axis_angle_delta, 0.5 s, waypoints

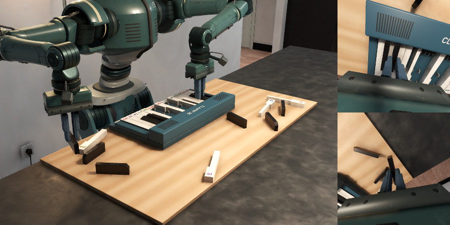R 347 -534 115, 0 -1 -100, -42 -91 1, 11. L 364 21 64, 1 0 -100, -1 -100 0, 11. Base. Camera 1138 -1121 587, -57 72 -40, 78 62 -1

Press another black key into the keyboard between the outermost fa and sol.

right position: 0.0 0.2 0.4; rotation: 0.15 0.81 0.57 0.5; gripper: 0.0
left position: 0.0 0.0 -0.1; rotation: 0.07 0.99 -0.14 0.4; gripper: 0.0
base: 0.0 0.0 0.0
